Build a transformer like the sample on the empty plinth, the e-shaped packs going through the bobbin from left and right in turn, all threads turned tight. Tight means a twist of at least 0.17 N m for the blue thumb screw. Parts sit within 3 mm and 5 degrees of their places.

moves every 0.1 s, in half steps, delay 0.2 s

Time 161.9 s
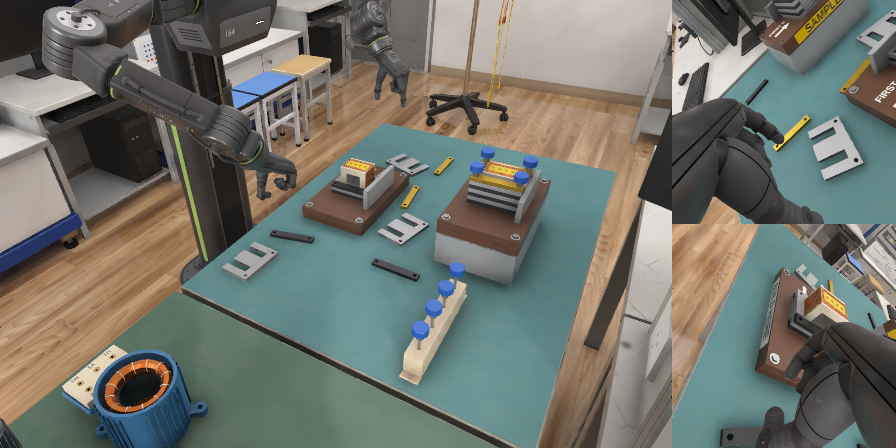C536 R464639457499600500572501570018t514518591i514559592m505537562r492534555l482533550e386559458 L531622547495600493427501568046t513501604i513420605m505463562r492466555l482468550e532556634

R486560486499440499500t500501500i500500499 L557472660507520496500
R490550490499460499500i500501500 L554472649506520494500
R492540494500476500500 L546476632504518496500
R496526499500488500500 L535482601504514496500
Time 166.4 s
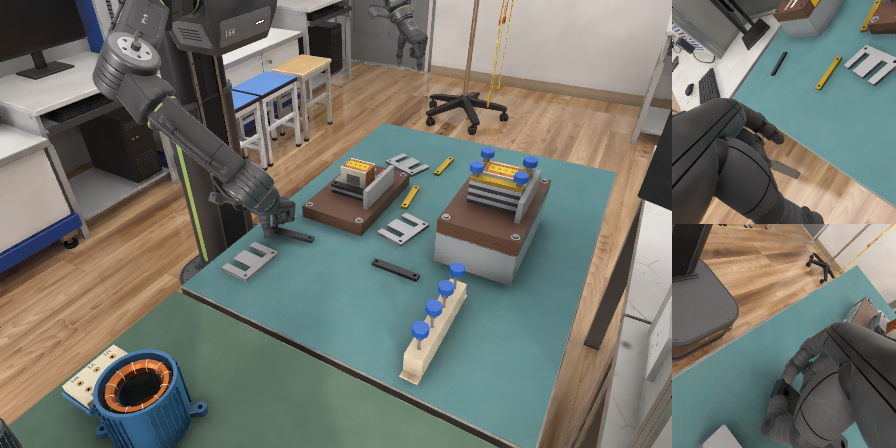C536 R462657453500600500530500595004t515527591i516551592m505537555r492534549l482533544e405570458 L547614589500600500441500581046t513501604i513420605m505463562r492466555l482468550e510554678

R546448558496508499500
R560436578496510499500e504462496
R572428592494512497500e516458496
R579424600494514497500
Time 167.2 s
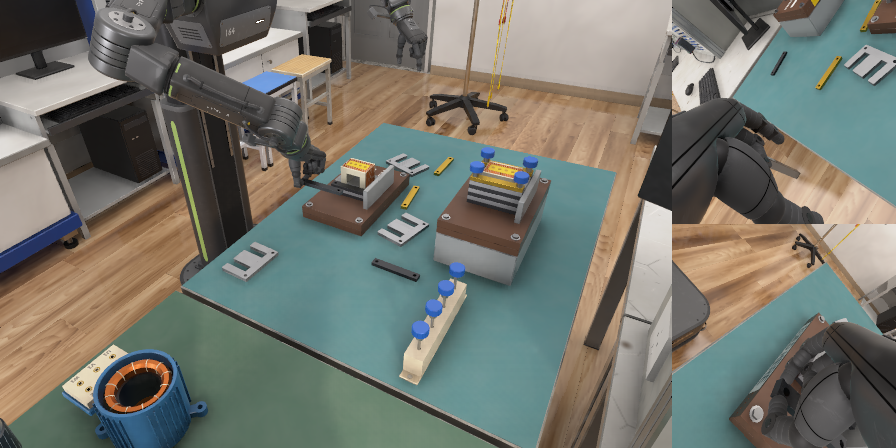C536 R479639474500600494540506591005t515527591i516551592m505538553r491535547l482534543e406560457 L547614590500600500441500581046t513501604i513420605m505463562r492466555l482468550e510554678

R543466558496508499500
R538478550499506499500
R539490551497506497500
R545496557497508497500
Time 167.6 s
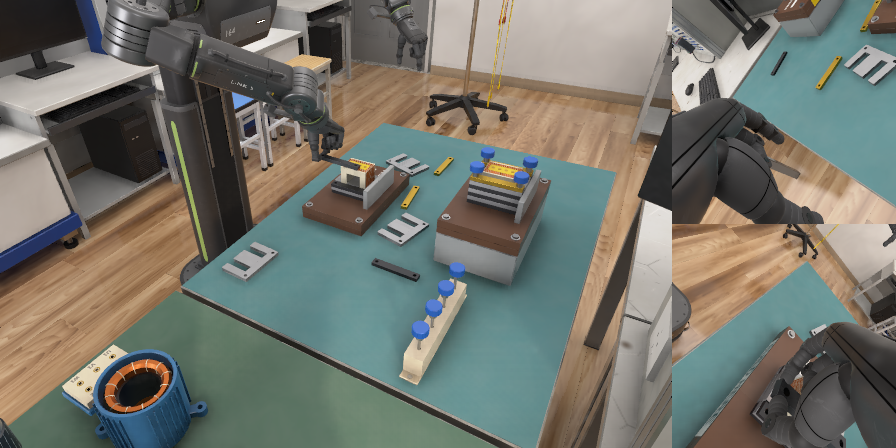C536 R488631485500600491545508589005t515527591i516551592m505538553r491535547l482534543e413555458 L547614590500600500441500581046t513501604i513420605m505463562r492466555l482468550e510554678

R548502563496508499500
R546506561496508499500e565490520
R541510553496508499500e559492520
R532514538e549494519
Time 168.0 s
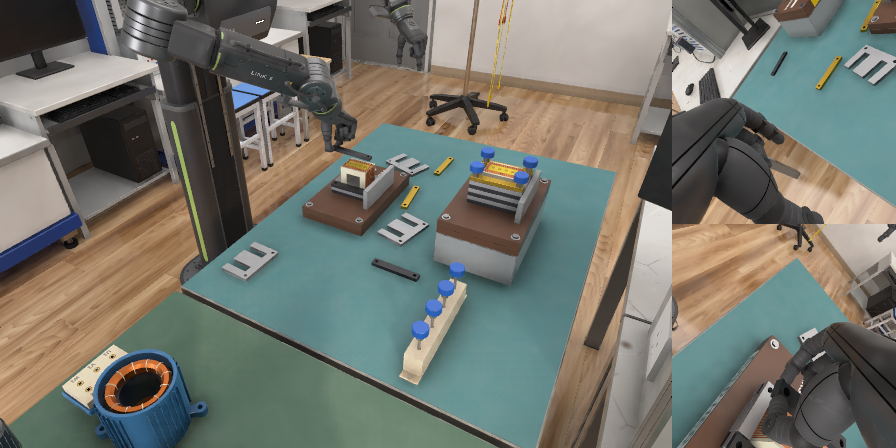C536 R496631494500599489549509587005t515527591i516551592m505538553r491535547l482534543e421553460 L547614590500600500441500581046t513501604i513420605m505463562r492466555l482468550e510554678

R524524524499504499500
R517540511
R511546500499502499500
R507544496
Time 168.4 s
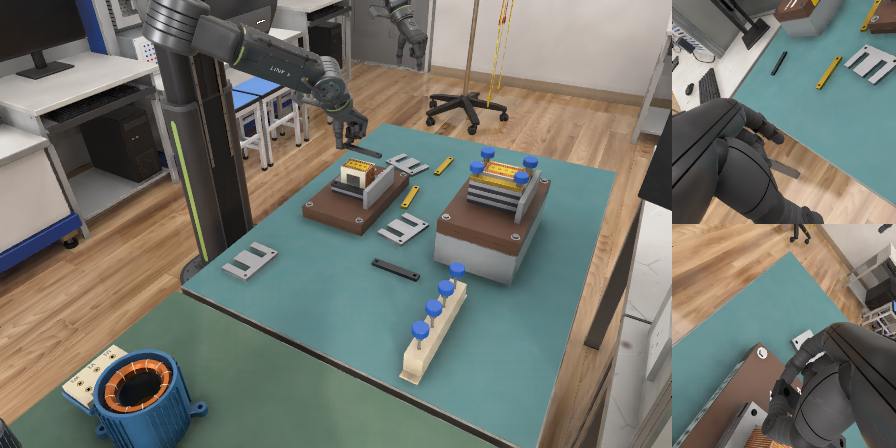C536 R501634500500599488551511585005t514527591i516551592m505538553r491535547l482534543e429552462 L547614590500600500441500581046t513501604i513420605m505463562r492466555l482468550e510554678

R503532494
hold
hold
R499500499
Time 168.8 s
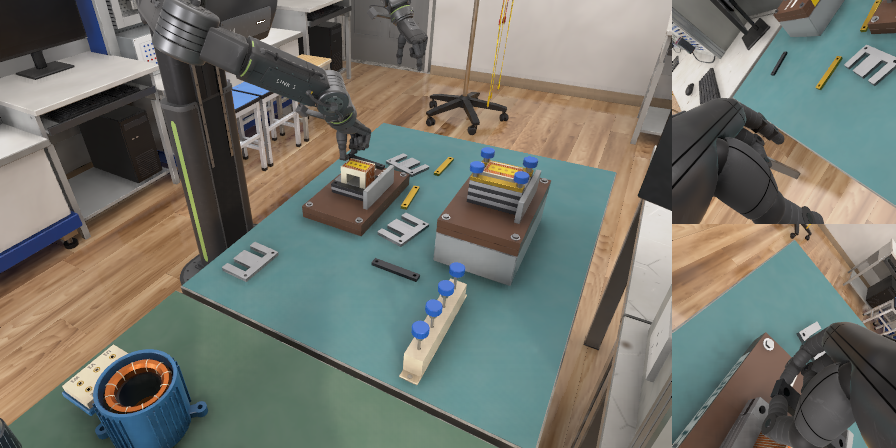C536 R503641500500599487552511585005t514527591i516551592m505538553r491535547l482534543e432557464 L547614590500600500441500581046t513501604i513420605m505463562r492466555l482468550e510554678

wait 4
R496498499
hold
hold
hold
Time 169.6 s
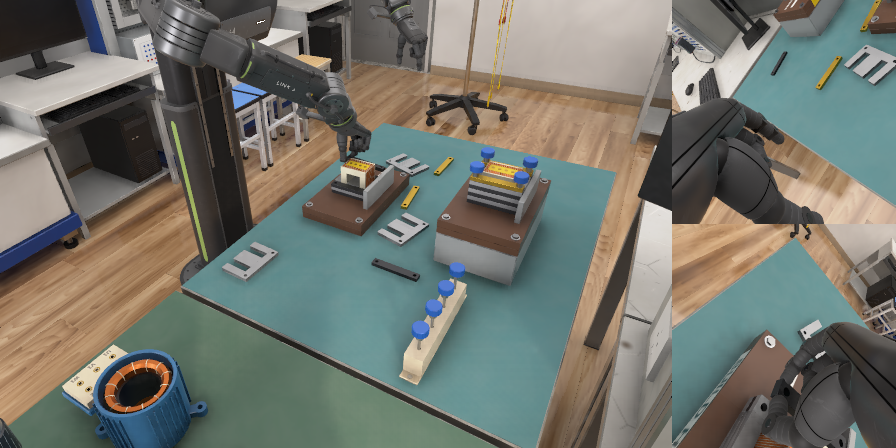C536 R503641499500599487552511585005t514527591i516551592m505538553r491535547l482534543e432558464 L547614590500600500441500581046t513501604i513420605m505463562r492466555l482468550e509554678

hold
R499510499
R499518496
R499522496501502499500
R499518496501504499500
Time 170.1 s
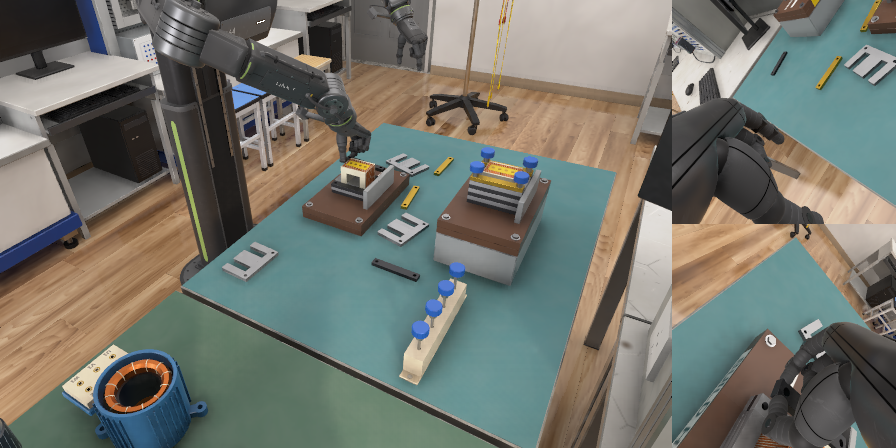C536 R503642499500599487552511585005t514527591i516551592m505538553r491535547l482534543e432558464 L547614590500600500441500581046t513501604i513420605m505463562r492466555l482468550e510554678

R499512496501506499500
R497508494500508500500
R496504496500508500500
R496502496500508500500t503518489i503482487r500501499l500501500
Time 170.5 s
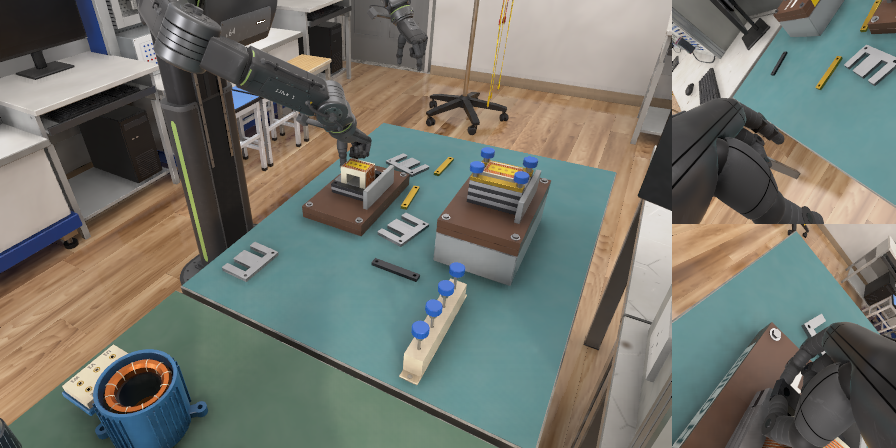C536 R503645498500599488554510584005t514527591i516551592m505538553r491535547l482534543e432560464 L547614590500600500441500581046t513501604i513420605m505463562r492466555l482468550e510554678

R497502497499508499500
R499502496
R500504494500504500500
R500504494
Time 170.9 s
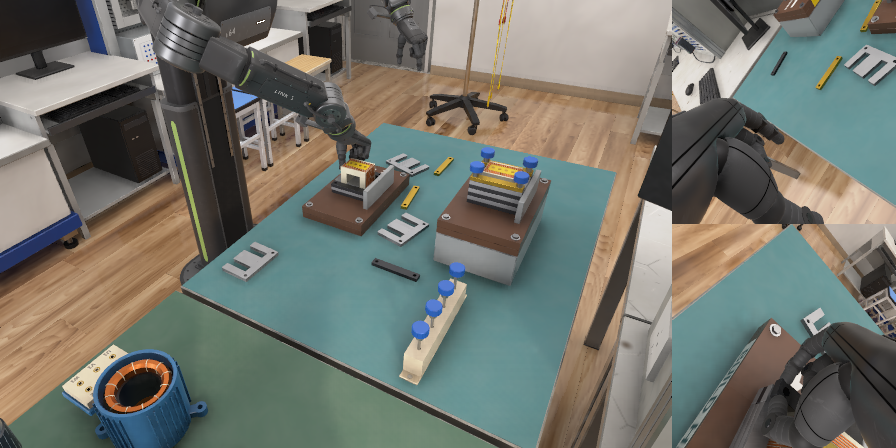C536 R503646497500599487557510581005t515527591i516551592m505538553r491535547l482535543e432560464 L547614590500600500441500581046t513501604i513420605m505463562r492466555l482468550e509554678

R500504497500502500500
hold
hold
hold
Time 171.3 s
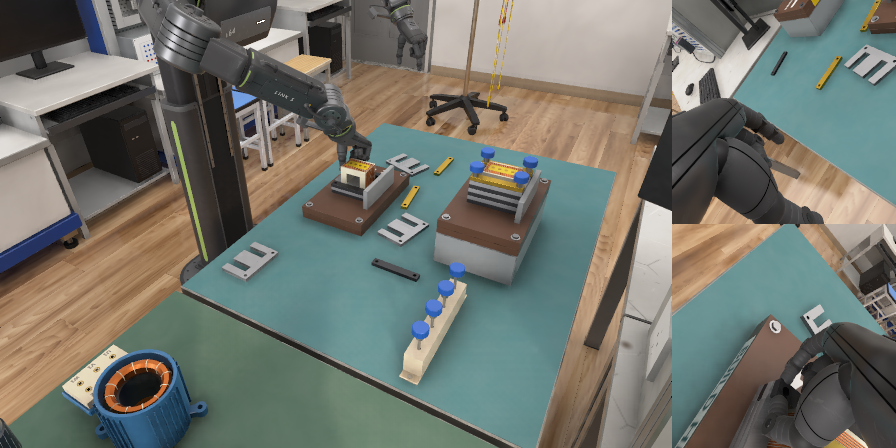C536 R503646497499599488558510581005t515527590i516551592m505538553r491536547l482535543e432561464 L547614590500600500441500581046t513501604i513420605m505463562r492466555l482468550e510554678

Rt503514493i502486491
Rt501505498i501495498
Rt500499500i500501500
R497500497
Rt500498500i500502500
Rt500497500i500502500
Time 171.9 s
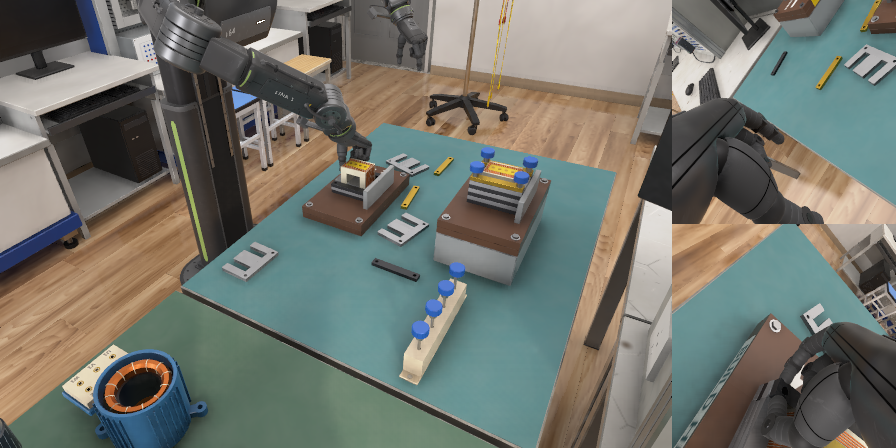C536 R503647497499599487559511580006t515526591i516551592m505538553r491536547l482535543e432560464 L547614590500600500441500581046t513501604i513420605m505463562r492466555l482468550e510554678

Rt499495500i499506500m500500501r500499501l500499501
Rm500499505r500499502l500500502
Rt500498500m500500505r500498507l500499503
Ri499501500m500500505l501497504
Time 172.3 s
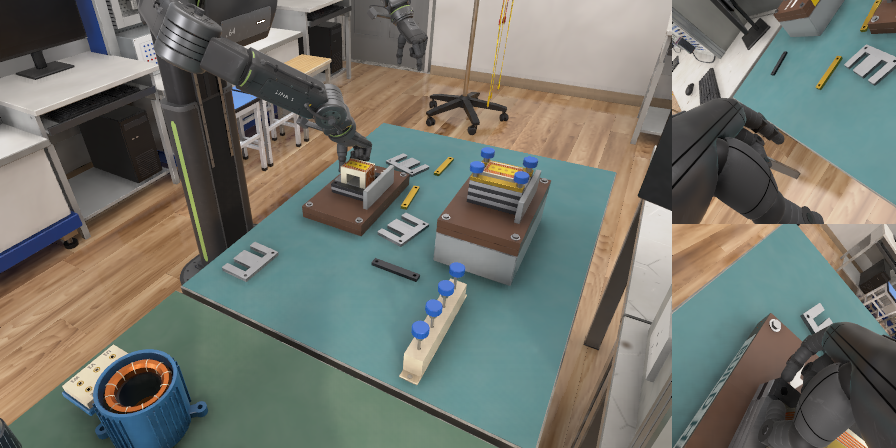C536 R503647497499599487559511580013t514521591i516556592m505538554r492536547l482535543e432560464 L547614590500600500441500581046t513501604i513420605m505463562r492466555l482468550e510554678

Rt500501500m500500505r500497507l501498504
Rr500500503
R499498501l500500502
Rm500500501r500501501
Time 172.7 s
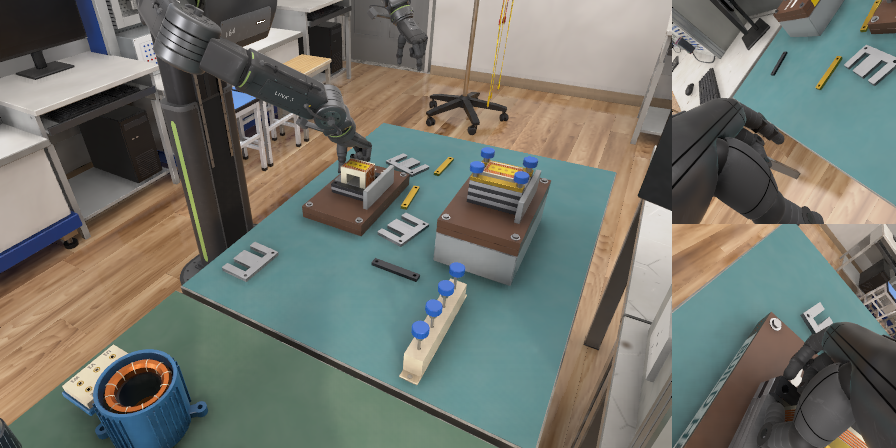C536 R503647496499599487559511580014t514520591i515558592m505537560r492533554l482532548e432560464 L547614590500600500441500581046t513501604i513420605m505463562r492466555l482468550e510554678

Rl500500501
hold
R497496500
R496490501
R497484503
R496474504500498500500e499480499
R494466506500496500500
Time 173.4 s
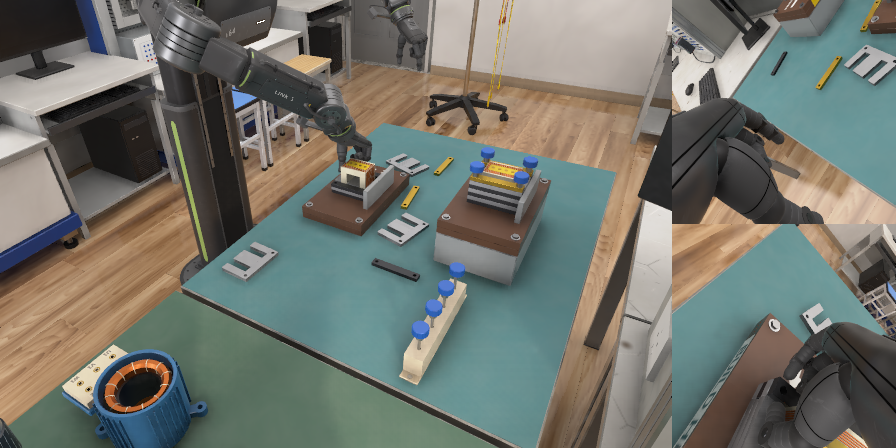C536 R503646497499599487559511580013t514521591i514558592m505537562r492534556l482533550e432560464 L547614590500600500441500581046t513501604i513420605m505463562r492466555l482468550e509554678

R493452507500492500500
R490444507500488500500
R491446506500488500500
R494458506500490500500
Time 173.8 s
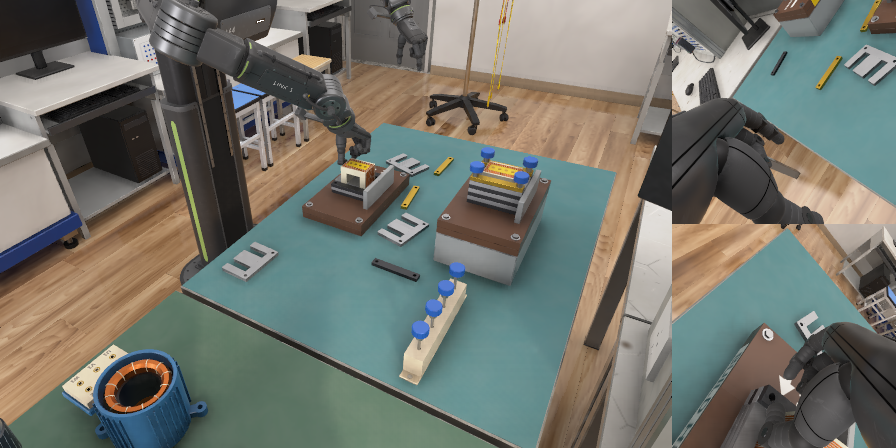C536 R503642497500599487557511581013t514521591i514558592m505537562r492534556l482533550e431557463 L547614590500600500441500581046t513501604i513420605m505463562r492466555l482468550e510554678

R496474504
hold
hold
R497498500
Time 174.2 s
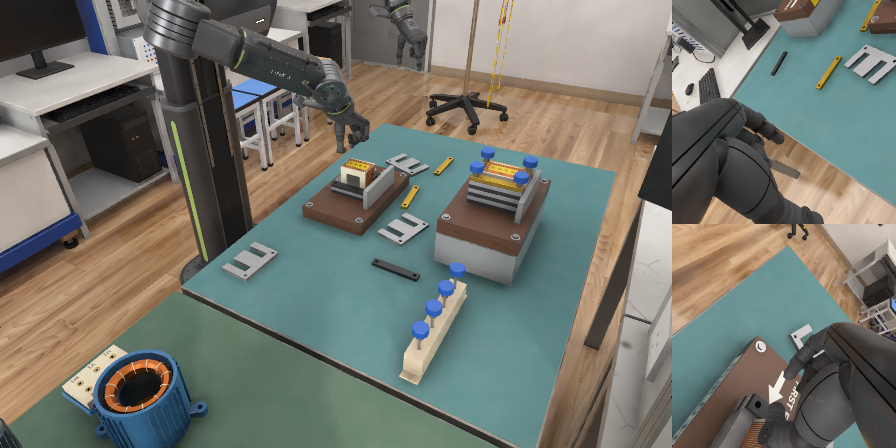C536 R502634498501599487552511584013t514521591i514558592m505537562r492534556l482533550e429554463 L547614590500600500441500581046t513501604i513420605m505463562r492466555l482468550e510554678

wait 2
Rt500499501i499501502
Rt500495507i498507508
Rt500484513i498519513
Rt501474511i499524509
Rt500476505i501520503
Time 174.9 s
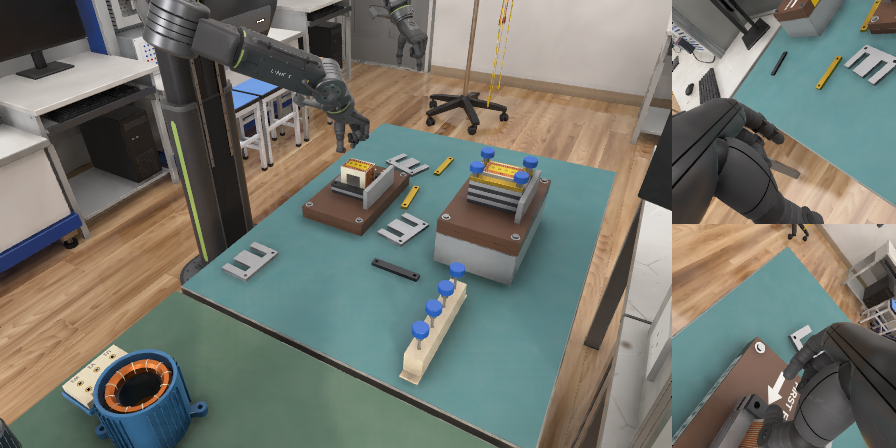C536 R502634498500599487552511585019t514518595i513563598m505537562r492534556l482533550e429554462 L547614590500600500441500581046t513501604i513420605m505463562r492466555l482468550e510554678

Rt498484500i501511499
Ri500505499
hold
Rt500499500i500501500
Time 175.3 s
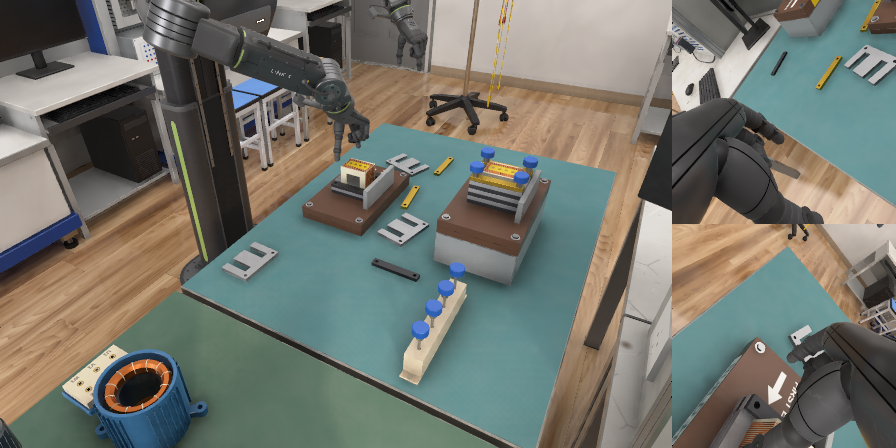C536 R502634498500599487552511585059t513491603i513588604m505537562r492534556l482533550e429554462 L547614590500600500441500581046t513501604i513420605m505463562r492466555l482468550e510554678

hold
R499498501501502499500t500509501i500491501
R504498504503508500500t500505501i500495501
R510498510503520500500i500496501
R520496517504534501500t500504500i500497500e527476513
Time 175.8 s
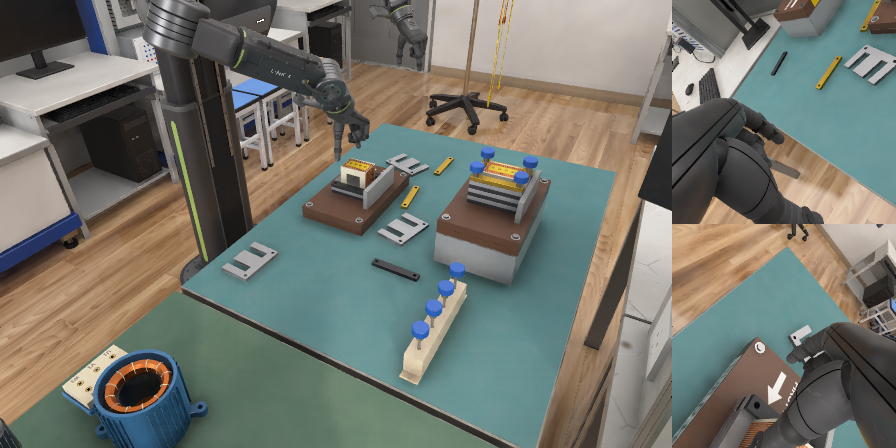C536 R502634498501599487553510584053t512494604i513583605m505537562r492534556l482533550e429554462 L547614590500600500441500581046t513501604i513420605m505463562r492466555l482468550e510554678

R530498524506550503500t500507502i500489502r500500499e532474516
R539500531508564503500t500501500i500498500e539478520
R548506537508576503500t500505500i500496500e539498520
R552514541510584501500t501515500i501487500m500500498r500500498l500500499e547514524
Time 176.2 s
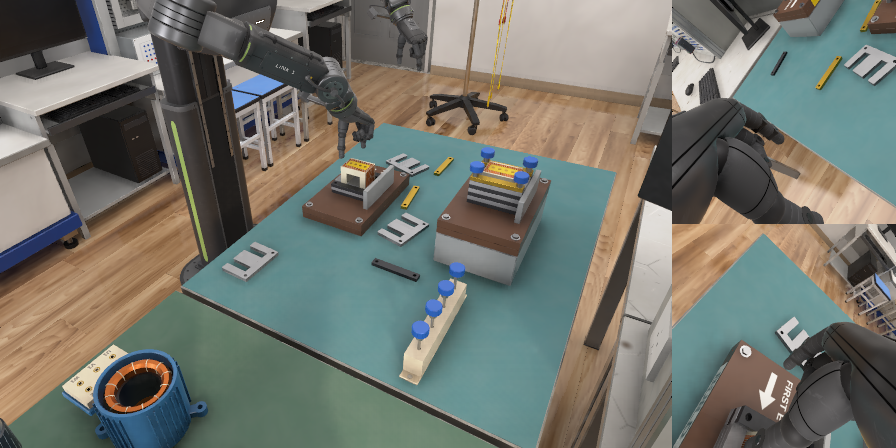C536 R506634501497599490568509573045t512499605i512576606m505537562r492534556l482533550e432551464 L547614590500600500441500581046t513501604i513420605m505463562r492466555l482468550e510554678

R553520546511588500500t500499500i500502500m500500501r500500501l500500501e544532524 Le504500499
R555524544511590497500t500495499i500507499m500500501r500500501l500500501
R555526544511590494500r500500501
R556526543511592492500
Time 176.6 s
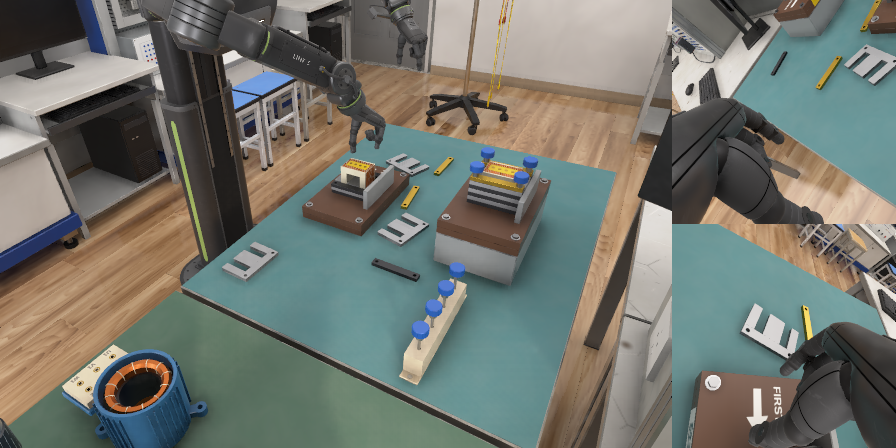C536 R513636508492600498593509537037t513505606i513573606m505537562r492534555l482533550e439552467 L547614590500600500441500581046t513501604i513420605m505463562r492466555l482468550e510554678

R556526543510592490500
R556526543509592489500e552576553
R553526543506592489500
R552526544506592489500
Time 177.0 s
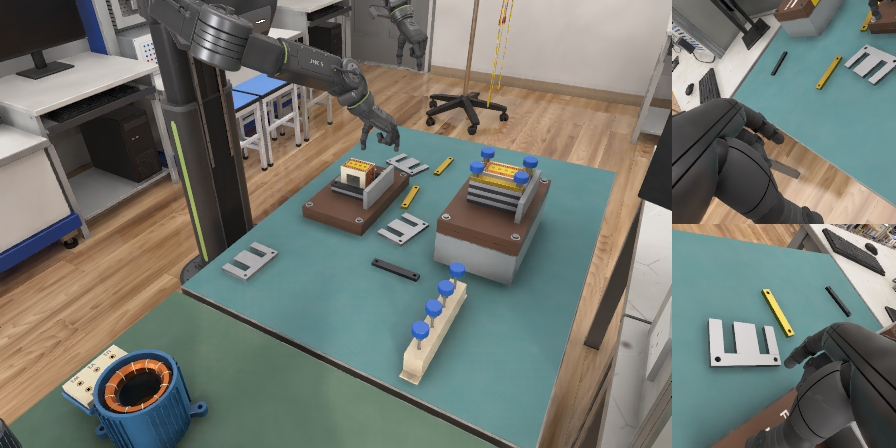C536 R523641515495600507599506489046t513500604i513580605m505537563r492534556l482533550e445563472 L547614590500600500441500581046t513501604i513420605m505463562r492466555l482468550e510554678

R549526544506588489500
R545526540504580487500e559546585
R537526534501568490500e553534582
R528526526500554492500
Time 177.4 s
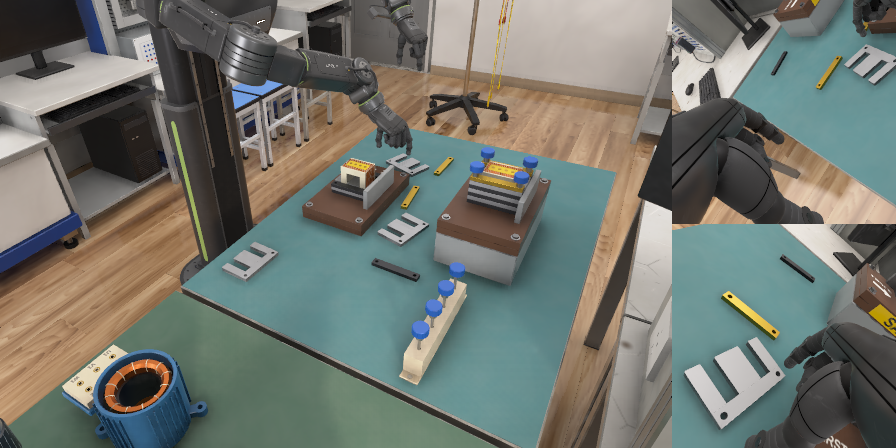C536 R532645522505599511583502444046t513499604i513580605m505537563r492534556l482533550e454573482 L548614590500600500441500581046t513501604i513420605m505463562r492466555l482468550e510554678

R518526519500538494500
R508526511500524497500
R503520506
hold
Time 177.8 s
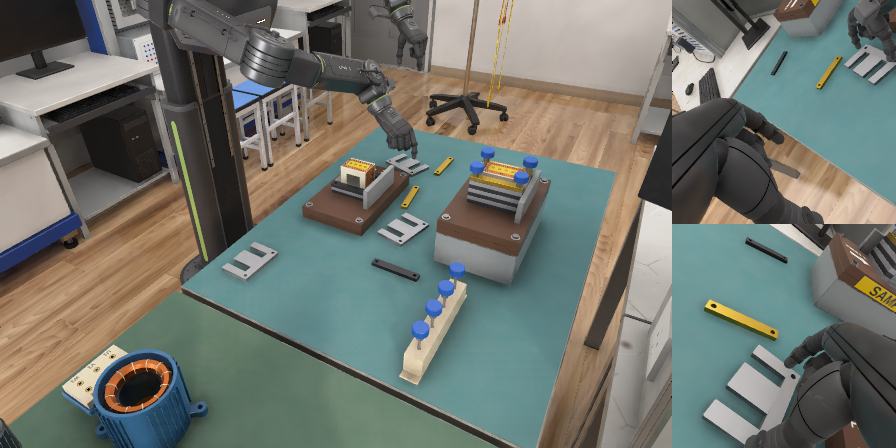C536 R537649526512599510564500423046t513499604i513580605m505537563r492534556l482533550e461579493 L548614590500600500441500581046t513501604i513420605m505463562r492466555l482468550e510554678

hold
hold
hold
R499506499
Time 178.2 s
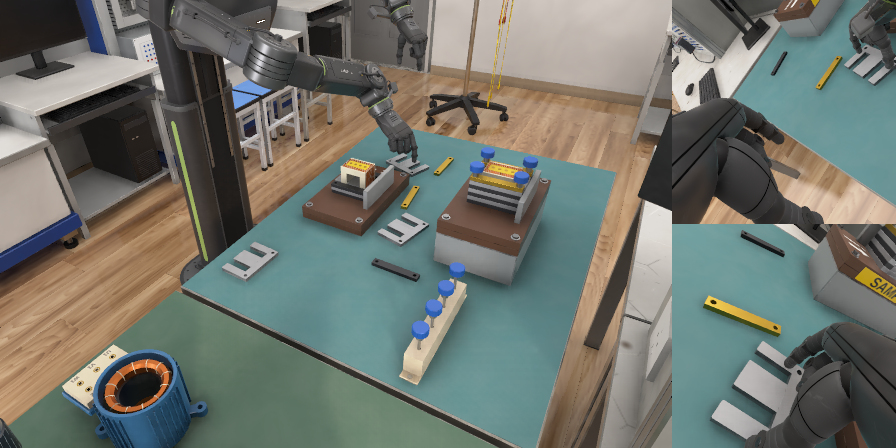C536 R537652526512599509561500421046t513499604i513580605m505537563r492534556l482533550e462581496 L547614590500600500441500581046t513501604i513420605m505463562r492466555l482468550e510554678

R499514499501502499500
R499522499
R499526499
R497526500
R497522500
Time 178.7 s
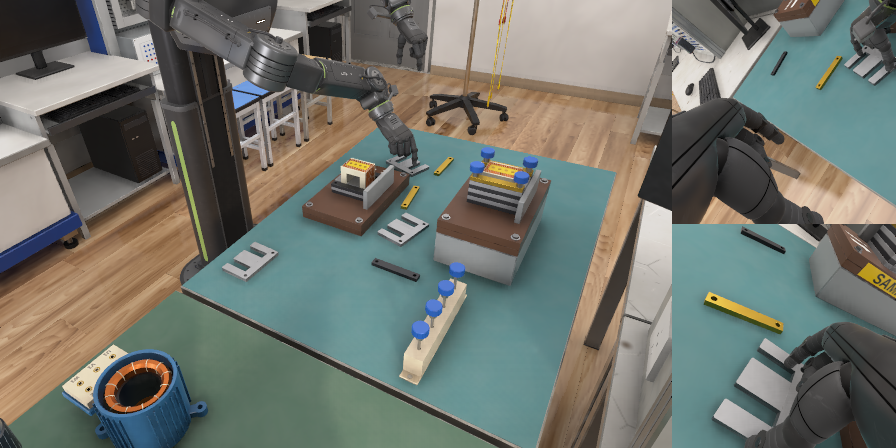C536 R538654526513599510560500420046t513499604i513580605m505537563r492534556l482533550e462582497 L547614590500600500441500581046t513501604i513420605m505463562r492466555l482468550e510554678

R497514500
R497508500
hold
hold
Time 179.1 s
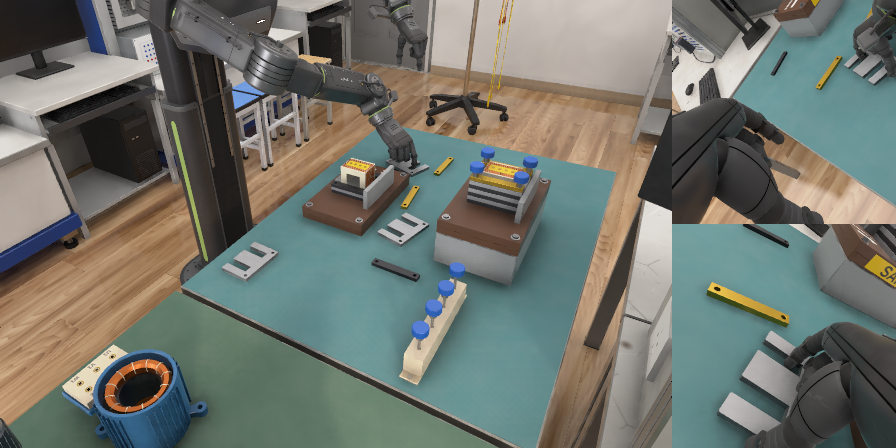C536 R538657526513599510560500420046t513499604i513579605m505537563r492534556l482533550e462584498 L547614590500600500441500581046t513501604i513420605m505463562r492466555l482468550e510554678

hold
Rt500506500i500494500
hold
Ri500494500
Rt500507500i500493500
Rt500502500i500493500
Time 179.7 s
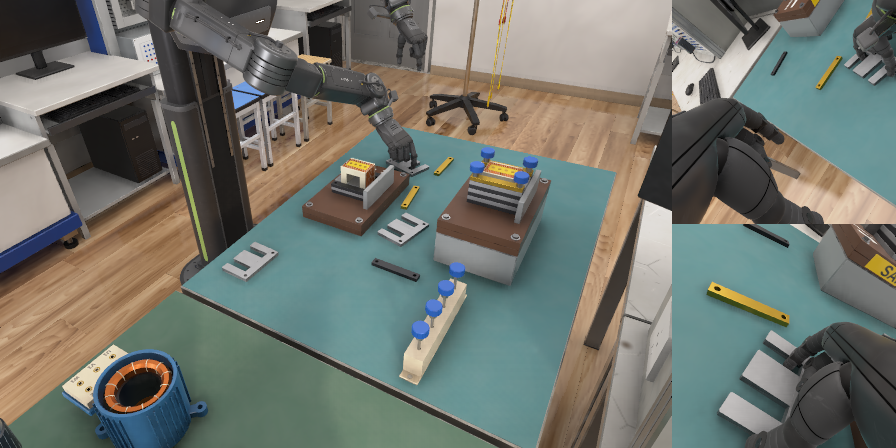C536 R538657527513599510560500420044t513500604i513576605m505537563r492534556l482533550e462584498 L547614590500600500441500581046t513501604i513420605m505463562r492466555l482468550e510554678

Rt500508501i500493501
Rt501522500i501479499m500500498r500500498l501500498
Rt502537495i503467494m500500497
Rt503540493i504463491r500500497
Rm500500497l501500498
R497500500r500500498
R499494499t502539492m500500497r500500498l500500498
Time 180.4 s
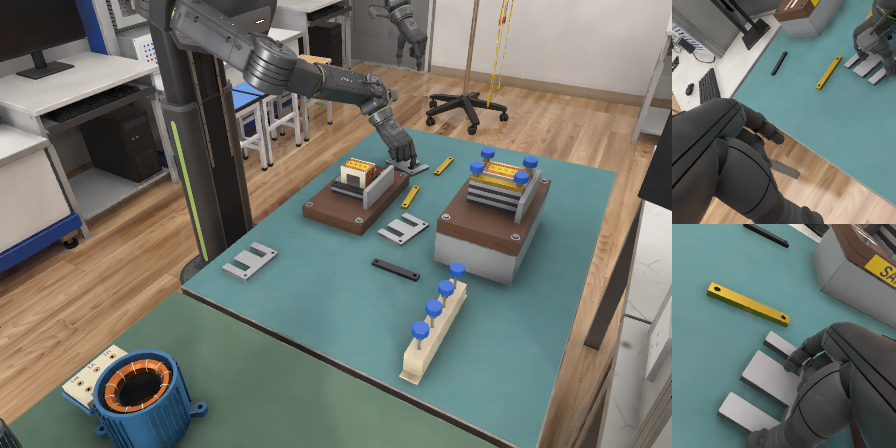C536 R538657527513599510560500420040t513502604i513573605m505537560r492534554l482533549e462584498 L547614590500600500441500581046t513501604i513420605m505463562r492466555l482468550e510554678

R499486499
R499476499i502463490m500500497r500500498l500500498
R494464497e504474487
R489458491499498499500m500500498r500500498l500501498e499472479
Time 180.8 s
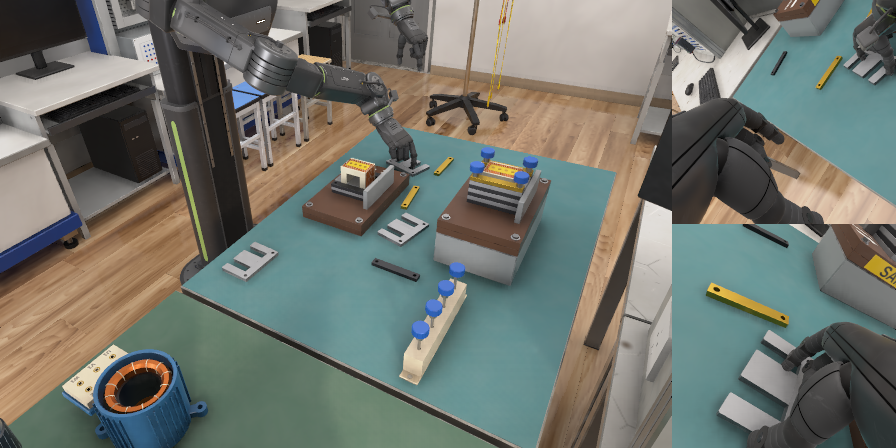C536 R538656526513599510560500420039t512503605i514573605m505537557r492534551l482533546e462584498 L548615590500600500441500581046t513501604i513420605m505463562r492466555l482468550e510554678

R479450479499496499500e490468462
R466446463500492500500i506463491m500501498r500501498e474468442
R454436447500490500500e461456423
R440426433500488500500e443448408
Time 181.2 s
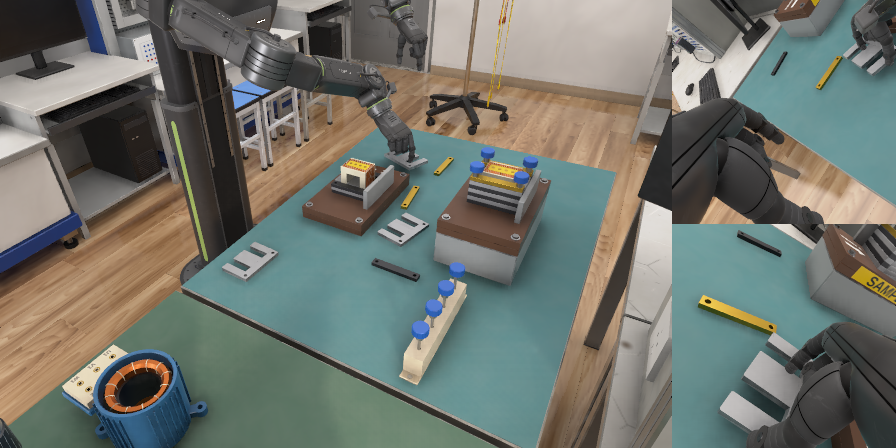C536 R536650525513599509561499421039t513503605i510573605m505537554r492534549l482534544e461580495 L547614590500600500441500581046t513501604i513420605m505463562r492466555l482468550e510554678

R434424427500486500500t501539492r500501499l500501499e438442409
R438428432500488500500
R448442442501488501500
R456456453
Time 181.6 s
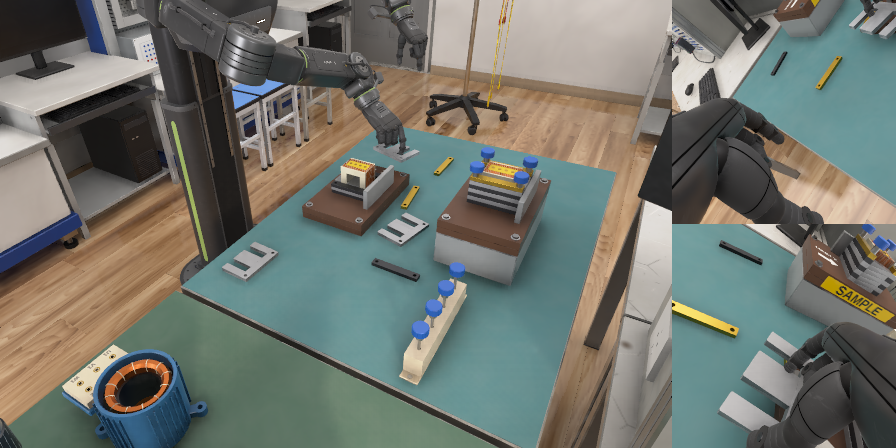C536 R527640515513599510566499425040t513503605i511573605m505538553r492535548l482534543e454573481 L547614590500600500441500581046t513501604i513420605m505463562r492466555l482468550e510554678

R456466453501490501500r499501499
R451468445500490500500
R447470440500488500500e431474453
R448474442500490500500e434474459
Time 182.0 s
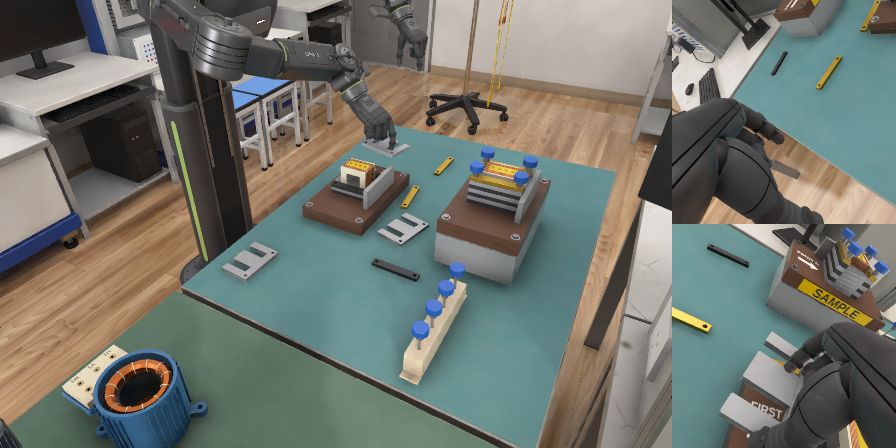C536 R520633507512599511570500429040t512503604i512573605m505538553r492536547l482535543e444567472 L548614590500600500441500581046t513501604i513420605m505463562r492466555l482468550e509554678

R451480447500490500500e437476464
R452488449500490500500e439480470
R447492440500490500500
R435496426500486500500
